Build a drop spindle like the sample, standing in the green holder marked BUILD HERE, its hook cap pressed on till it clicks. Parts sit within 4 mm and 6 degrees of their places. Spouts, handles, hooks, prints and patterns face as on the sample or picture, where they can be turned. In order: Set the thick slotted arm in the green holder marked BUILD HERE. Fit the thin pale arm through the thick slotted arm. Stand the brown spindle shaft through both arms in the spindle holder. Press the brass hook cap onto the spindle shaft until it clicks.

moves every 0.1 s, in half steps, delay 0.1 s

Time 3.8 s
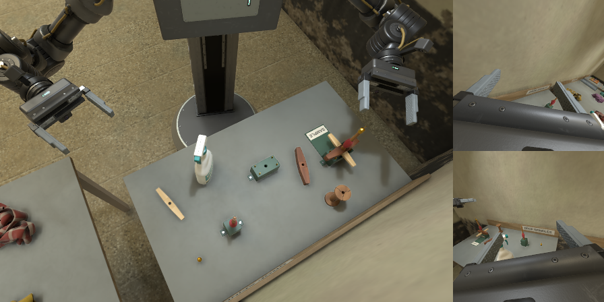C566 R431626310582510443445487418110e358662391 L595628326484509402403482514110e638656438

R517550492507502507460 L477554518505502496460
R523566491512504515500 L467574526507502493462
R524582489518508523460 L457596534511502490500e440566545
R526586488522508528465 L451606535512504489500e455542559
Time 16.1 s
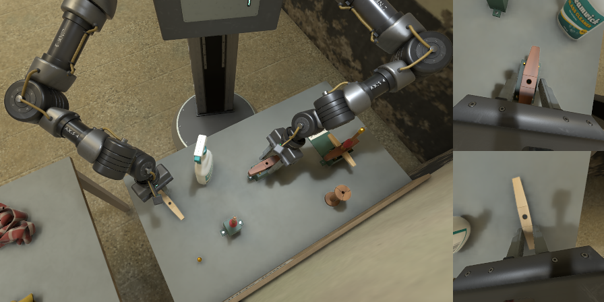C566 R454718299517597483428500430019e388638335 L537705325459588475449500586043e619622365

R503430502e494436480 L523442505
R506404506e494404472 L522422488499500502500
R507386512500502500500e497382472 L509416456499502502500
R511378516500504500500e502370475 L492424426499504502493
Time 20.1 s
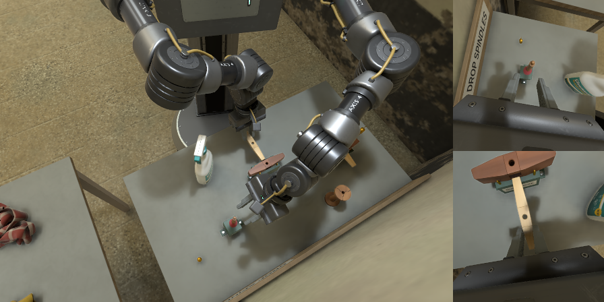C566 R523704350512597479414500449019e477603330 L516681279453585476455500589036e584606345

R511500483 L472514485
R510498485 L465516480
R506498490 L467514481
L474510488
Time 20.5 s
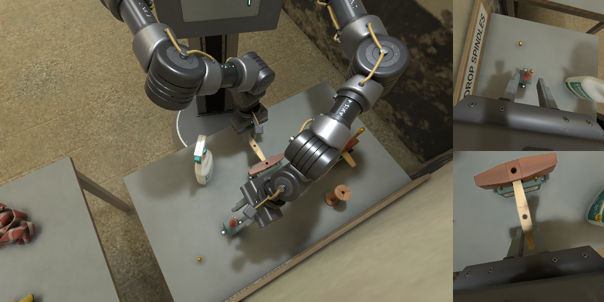C566 R524705348512597479414500449019e477603330 L513682277453585476455500589036e578608343

R500500500 L486506496
R500500500
L500500500
L500498500500500500464
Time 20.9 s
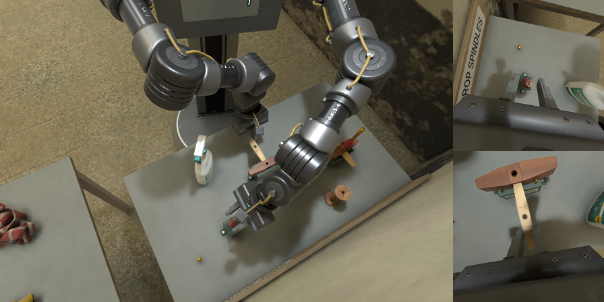C566 R525704347512597479414500449019e476603330 L509684275453585476455500589036e574609343

hold
hold
hold
L500500500
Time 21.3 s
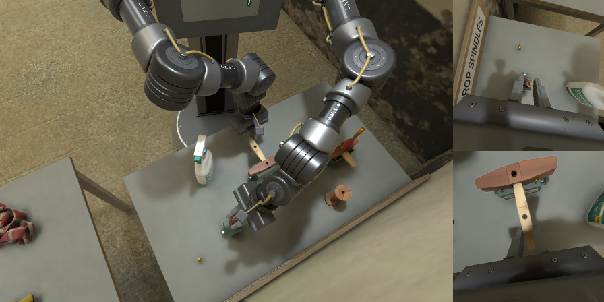C566 R525704347512597479414500449019e476603330 L509684275453585476455500589019e574609343

hold
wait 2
R503500495
R509500487
R517500473
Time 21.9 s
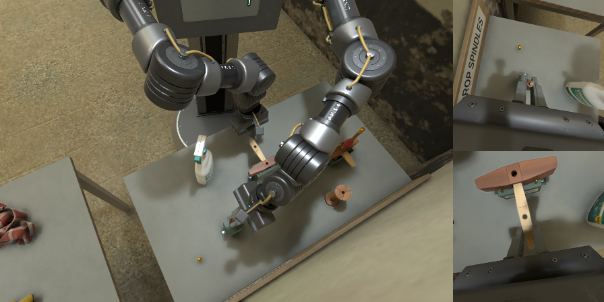C566 R525704347512597479414500449019e476603330 L509684275453585476455500589009e574609343

R524500463
R526498455
R526498455
R525498457
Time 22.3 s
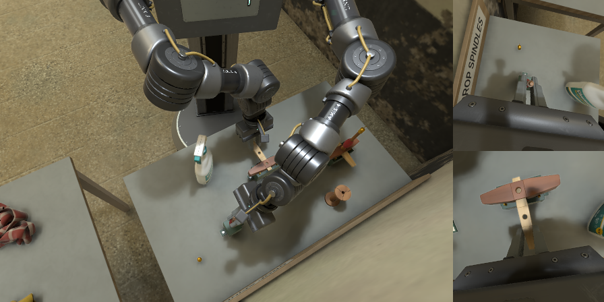C566 R529705340512597479414500449019e476603330 L509684275453585476455500589009e574609343

R522500462
R518500469
R513500480
R506498490
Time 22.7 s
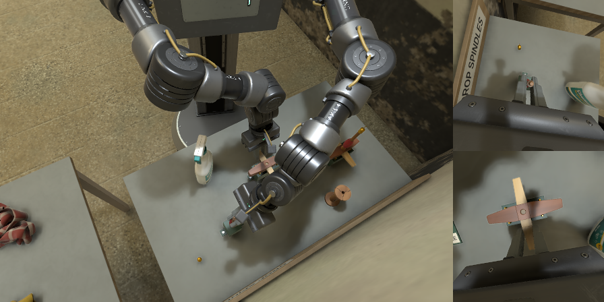C566 R533705333512597479414500449019e476604330 L509684275453585476455500589009e574609343

hold
hold
R500500500
hold
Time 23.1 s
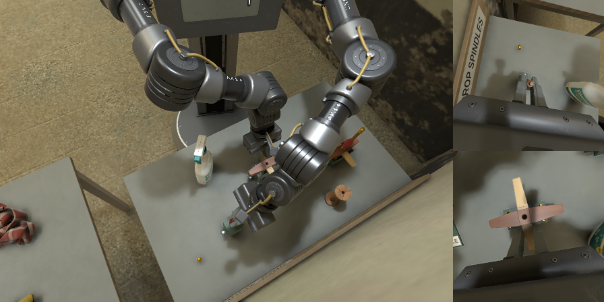C566 R534704332512597479414500449019e477604330 L509684275453585476455500589009e574609343

R500500500500502500517
hold
hold
hold
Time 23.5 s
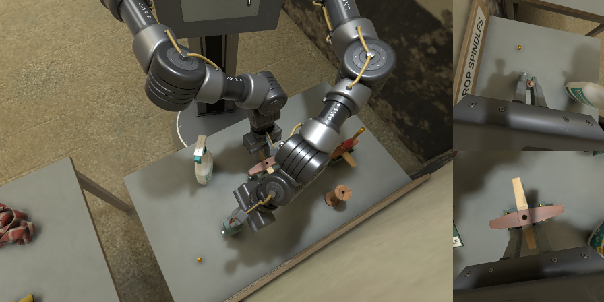C566 R534704331512597479414500450035e477604330 L509684275453585476455500589009e574609343

R499494502 L500494500
R498482503 L500484500
R488464511 L498464499
R469446523 L497444501
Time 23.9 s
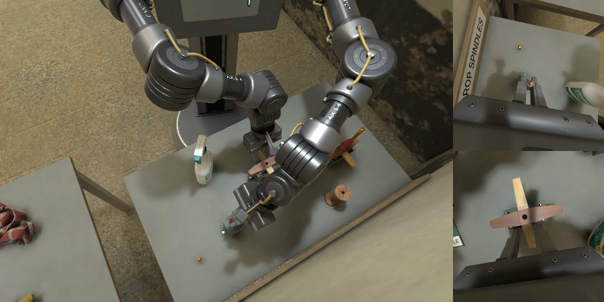C566 R534704332512597479414500450036e476603330 L509684275453585476455500589009e574608343

R445444534498500499500 L499426502
R419450541 L503420507
R401464544497498498503 L512418519
R390472542497498498500 L524420544
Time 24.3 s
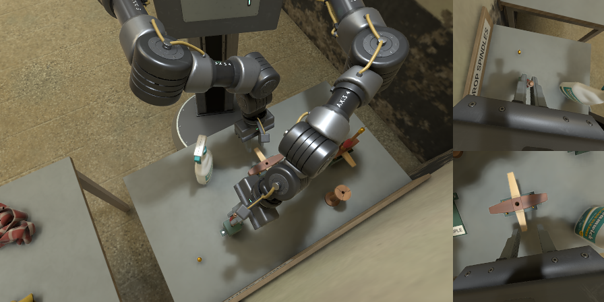C566 R525693337513597478414500450036e470595327 L509671275453585476455500589009e576600343

R388480535497498498500 L537432569
R386486530497500498500 L548446585
R384490519494500498500 L554462594
R380496506494500498500 L554476598
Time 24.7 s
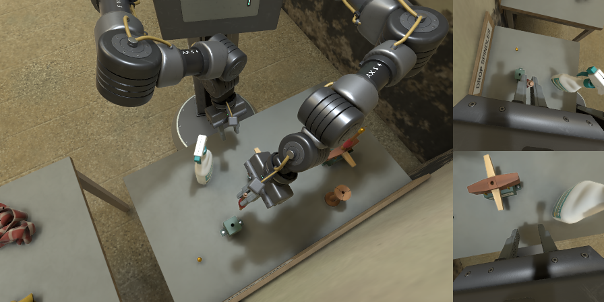C566 R504689344515596476414501448039e458591323 L515657286453585476455501589009e590592348

R381502490 L554486601
R384508474497498498500e374514479 L553496603
R394516454495498497500 L553508600
R407522434 L553520600
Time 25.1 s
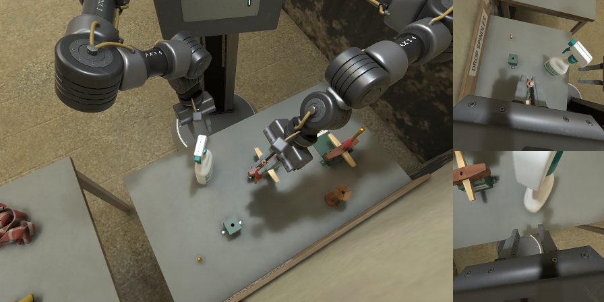C566 R481689343517595473415500448039e440591319 L525654305453585475455501589009e608591357

R423528416495500497500 L547536589
R442530401495500497500 L538550571
R459532393494500498500e374542531 L525556547e531532527
R473534386494498498500e411536529 L514548526e519526515
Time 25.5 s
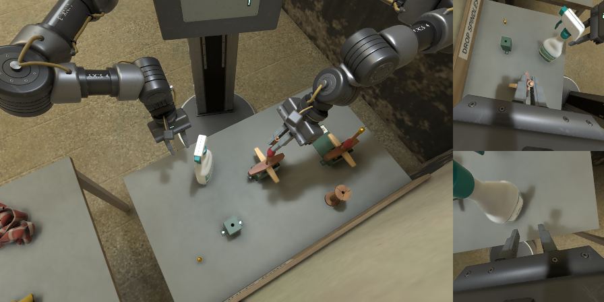C566 R466693329519593470415501448039e406600321 L534659321453585476455501589009e621595366

R486532384495498497500e441532522 L506530509e505516503
R493534384493498496500e464534515 L501516503e503510499
R500532384493498496500e485526505
R508532384493498496500
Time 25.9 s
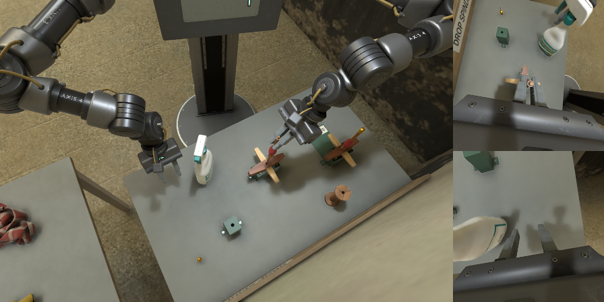C566 R462700307520592467415500447039e392607326 L536666325453585476455500589009e624599368

R513530383495498497500
R515530384495498497500
R514530388495500497500
R512528396
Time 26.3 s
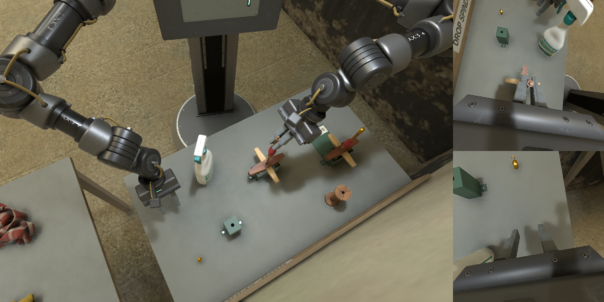C566 R463706285523591464416500446039e395612325 L536666325453585476455500589009e624599368

R507522419497500498500 L500498500
R502512442
R500506469
hold
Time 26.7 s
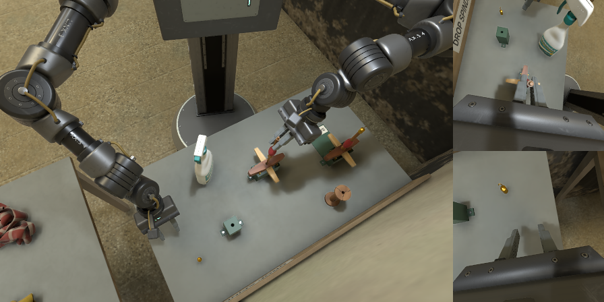C566 R463711269523590463416500446039e402616323 L536666325453585476455500589009e624599368

R501500498
hold
hold
R509500496 L500506500
R523500491 L501512498
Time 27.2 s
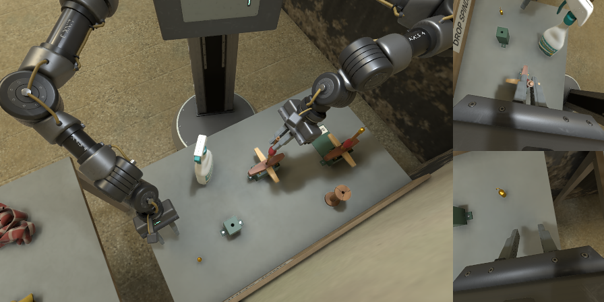C566 R463711266524590462416500446039e402617323 L536666325453585476455500589009e624599368

R544500483498500499500 L501522498
R561500475 L501528498
R571502470497500498500 L500532500
R570502469 L500536500
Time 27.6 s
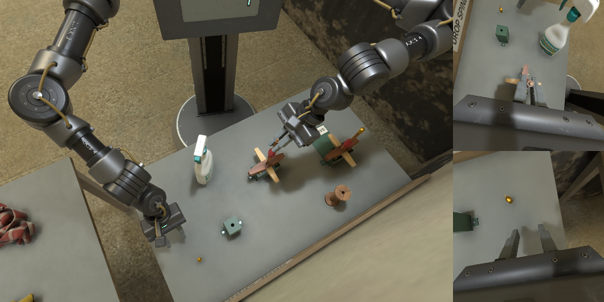C566 R470711263524589462416500446039e409618321 L536670324453585476455500589009e623601367

R553504477497500498500 L502544501
R536500485 L500548500
R516500494 L500544500
R507498497 L500536500
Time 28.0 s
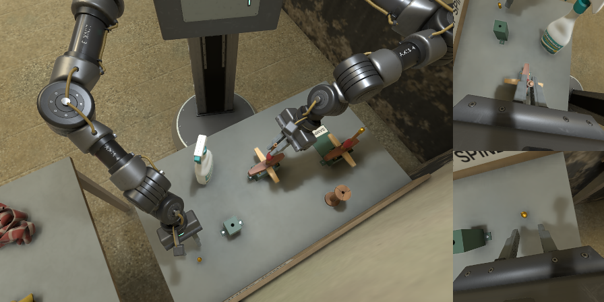C566 R481712258525588460416500446039e420620320 L536677324452585476455500589009e623607367

L502528501
L503522499
hold
hold
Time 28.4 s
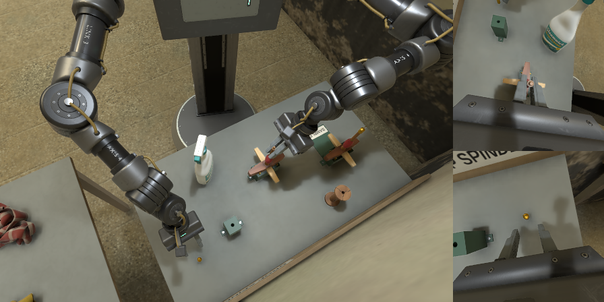C566 R482711258525588460416500446039e421620320 L536681324452585476455500589009e623610367

hold
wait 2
R501502498
R502502497
hold
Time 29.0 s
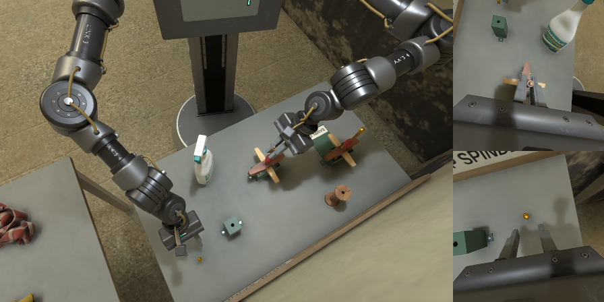C566 R482711258525588460416500446039e421620320 L536681324452585476455500589009e623610367

hold
hold
R505506492
R511514483
R518522471
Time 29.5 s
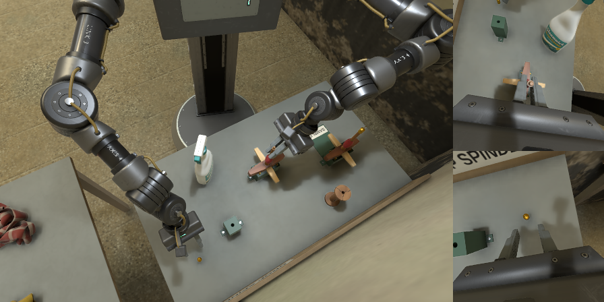C566 R482712258525588460416500446039e422621320 L536681324452585476455500589009e623610367

R523528465
R523526467
R515520476
R509510487
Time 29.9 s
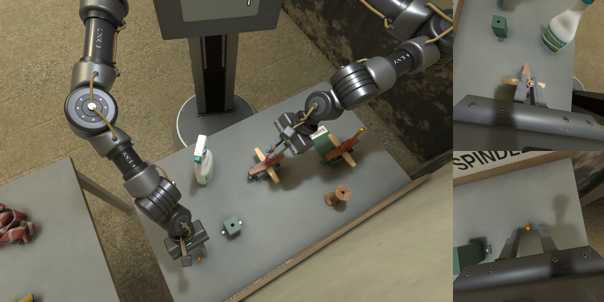C566 R486716252526588460416500446039e431625320 L536681324452585476455500589009e623610367

hold
hold
R499502497500500500461
hold
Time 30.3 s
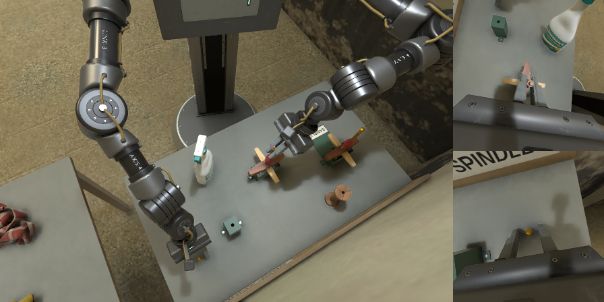C566 R487717251526588460416500446039e434627321 L536681324452585476455500589009e623610367

hold
hold
hold
hold
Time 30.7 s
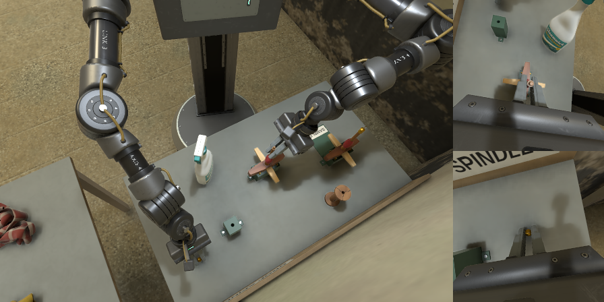C566 R487717250526588460416500446013e434627321 L536681324452585476455500589009e623610367

hold
hold
L502508501501500498517
L502504501501500498523
L502502501
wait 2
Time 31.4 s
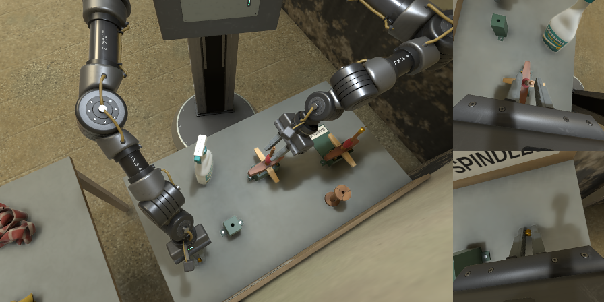C566 R487717250526588460416500446013e434627321 L536681324453585476455500589032e623610367

R499500502
R499490502 L508502503
R502474504 L519502507
R512448515 L538492519500498500500
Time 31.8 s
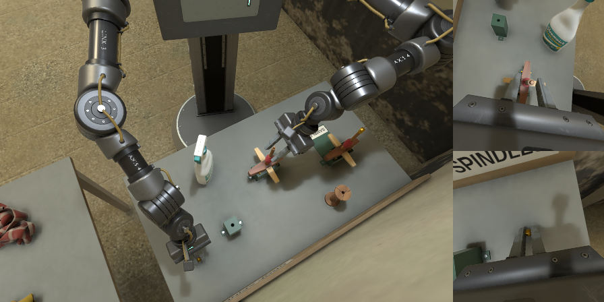C566 R486716250526588460416500446013e434626321 L537681324453585476455500589032e623610367

R523430531e476440489 L551478528500494500500
R534416550500498500500 L560472533501482498500
R542416565 L558474535502472497500e539468544
R549420572502496501500 L554478534503464495500e530468535
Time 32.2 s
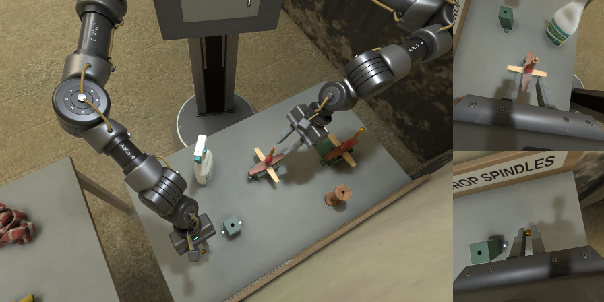C566 R491703257526588460416500446013e429616319 L547678329455585473449500586032e630608375

R552422575 L551480535504464493500
R555426578500496500500 L553480536506462494500
R557430581500496500500 L552482538505464496500
R559434583 L548484536505466496500
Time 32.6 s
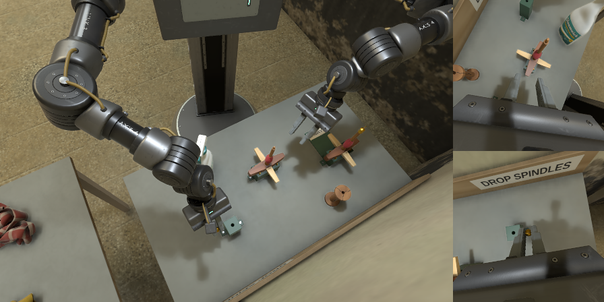C566 R501689271527588460417500444013e428606318 L557674336466588466430500571032e636602382

R559434583 L542486534505472496500
R558438584500498500500 L534488524502480497500
R558440584500496500500 L524490518501490498500
R560442588
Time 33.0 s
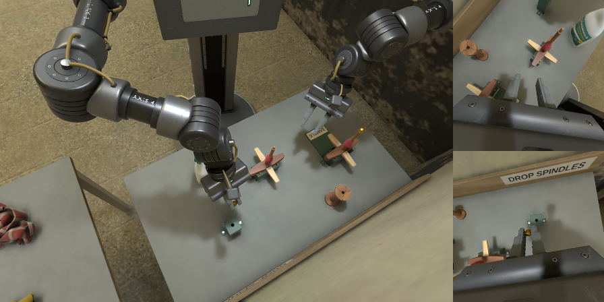C566 R512676287527588461418500443013e434597318 L565671342473589462419500558032e639598387

R561444586502496501500 L504498505
R562448589
R562452589500496500500e571452522
R562456592e576442529
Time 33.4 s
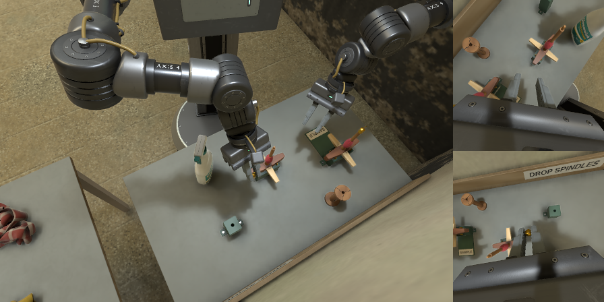C566 R524666304528588462419500441013e445589320 L566671343474589463418500557032e640598389

R563466590500498500500e581438537
R558488584e577462535
R548510571e568492527
R529528544e544514514
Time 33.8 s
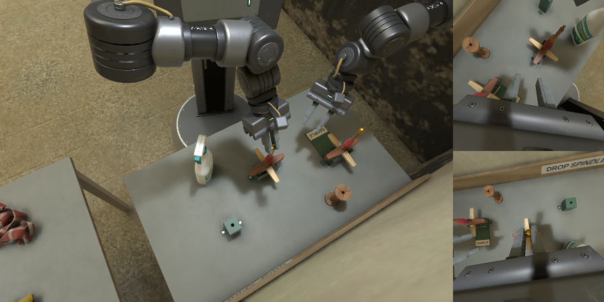C566 R536661321528588462420500440013e461579327 L566671343474589463418500558032e640598389

R513530517501498498500
R501522503 L498500499
hold
hold
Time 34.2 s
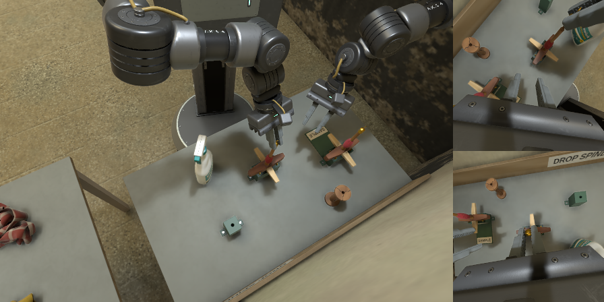C566 R538665324529588463421501439013e466582328 L566671343474589463418500558032e640598389

hold
hold
hold
hold
hold
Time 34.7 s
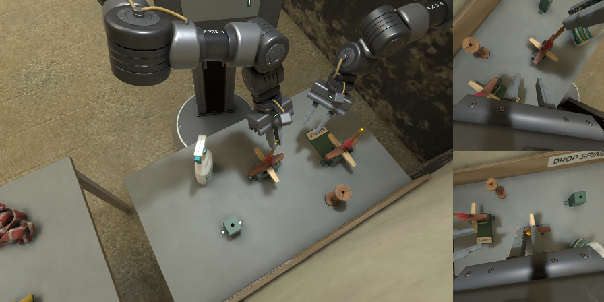C566 R538665324529588463421501439013e466582328 L566671343474589463418500558032e640598389

hold
R500504500
R500508500
R500512500
R500512500
R500510500
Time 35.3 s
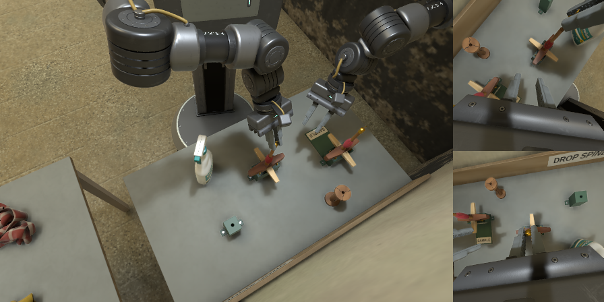C566 R538666324529588462421500439013e466583328 L566671343474589463418500558032e640598389

R500508500
R499506502
hold
hold
